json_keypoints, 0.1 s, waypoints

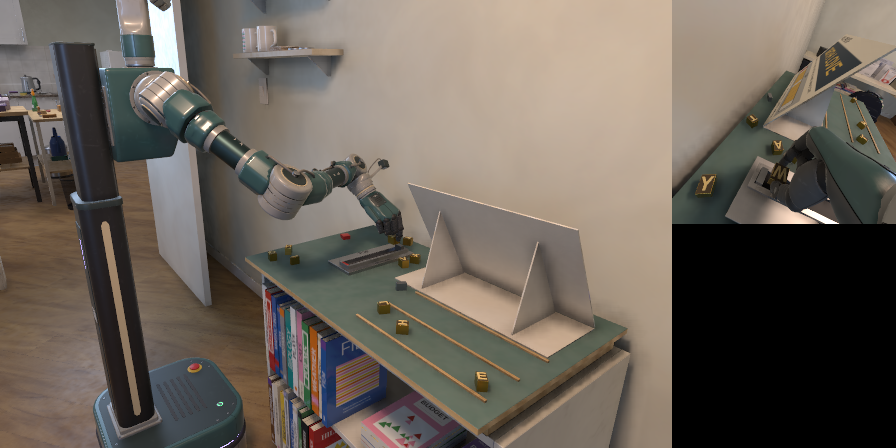R 584 -372 118, 31 -1 -95, -3 -100 0, 11, tips 15 28 124, 16 63 126, 6 45 63, -10 42 56, -22 41 51. Base. Camera -264 -1264 569, 55 77 -32, 81 -59 -1
{"arm": {"points": [546.5, -370.2, 231.5, 584.5, -356.2, 117.5, 583.4, -387.5, 117.6], "thumb": [15.1, 27.6, 124.4], "index": [15.5, 62.9, 125.6], "middle": [6.3, 45.0, 62.7], "ring": [-10.4, 41.8, 56.1], "little": [-21.8, 41.2, 51.1]}, "base": [0.0, 0.0, 0.000]}

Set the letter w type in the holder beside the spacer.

{"arm": {"points": [546.8, -372.0, 231.6, 584.3, -361.8, 117.7, 583.6, -381.8, 117.4], "thumb": [16.2, 40.3, 120.6], "index": [17.4, 50.1, 121.7], "middle": [6.3, 45.1, 62.7], "ring": [-10.6, 42.1, 55.9], "little": [-20.6, 39.4, 52.8]}, "base": [-0.2, -0.4, 0.000]}
